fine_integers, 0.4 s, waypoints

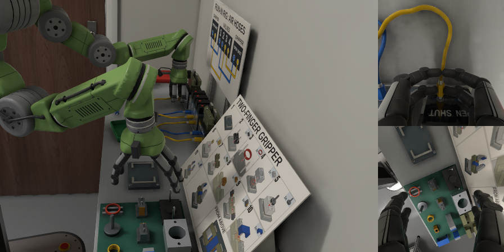R 357 -379 137, 15 4 -99, 85 -52 11, 126, tips 18 -74 147, 18 74 147, -18 74 147, -18 -74 147. L 633 227 31, 1 0 -100, 17 99 0, 0, tips 18 8 130, 18 -6 130, -18 -12 129, -18 11 129. Base. Camera 185 -992 642, 34 80 -49, 94 -34 10
35749,-37924,13669,26947,15225,2275,12610,1844,-7382,14668,1842,7363,14674,-1842,7363,14674,-1843,-7364,14674,63350,22665,3129,2668,31201,28,0,1842,830,13001,1842,-623,12988,-1842,-1173,12926,-1842,1123,12917,0,0,0

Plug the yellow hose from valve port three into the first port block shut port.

35689,-37944,13673,26952,15227,2275,12610,1844,-7381,14668,1842,7362,14674,-1842,7362,14674,-1842,-7362,14674,63858,22592,3175,2542,31182,41,58,1839,-1047,11576,1842,2160,10667,-1842,1526,10906,-1842,-1474,10895,10,-9,-1
